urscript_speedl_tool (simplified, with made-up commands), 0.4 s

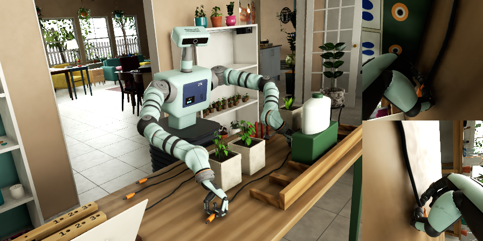R 52 562 773, -29 84 -46, 84 0 -54, 0, tips 15 28 90, 17 44 91, 5 37 58. L 499 563 1250, 35 86 37, -73 0 69, 0, tips 15 -27 90, 16 -44 91, 5 -37 59. Base. Camera 564, -3 29 96, 100 9 0

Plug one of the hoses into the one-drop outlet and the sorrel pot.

right: speedl(in_tool([-0.043, -0.008, -0.072, 0.00, 0.00, 0.00]), a=5)
right: rq_move(253)
right: set_thumb([-0.001, 0.003, -0.001])
right: set_index([-0.001, -0.003, -0.002])
right: set_middle([0.000, 0.000, -0.007])
left: speedl(in_tool([-0.046, -0.003, -0.061, 0.00, 0.00, 0.00]), a=5)
left: rq_move(255)
left: set_thumb([0.000, 0.000, 0.000])
left: set_index([0.000, 0.000, 0.000])
left: set_middle([0.000, 0.000, -0.003])
set_base([0.000, 0.000, 0.000])
